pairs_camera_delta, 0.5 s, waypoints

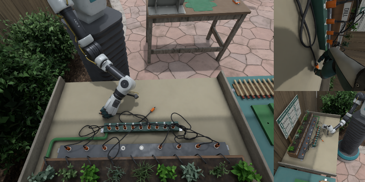R -188 127 820, -71 36 60, -5 83 -55, 13, tips 16 27 124, 15 66 126, 6 43 74, -10 40 66, -21 39 60. Base. Camera 758, -4 -56 -83

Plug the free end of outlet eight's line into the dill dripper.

position x=-1 y=+3 z=+7 rotation rx=+0.0 ry=-1.1 rz=-1.6 grip=-12 thumb thumb_x=-1 thumb_y=+8 thumb_z=+0 index index_x=+1 index_y=-10 index_z=+0 middle middle_x=+0 middle_y=+1 middle_z=-1 ring ring_x=+0 ring_y=+0 ring_z=+0 little little_x=+0 little_y=+0 little_z=+0 | base forward=+0 left=+0 turn_left=+0.0
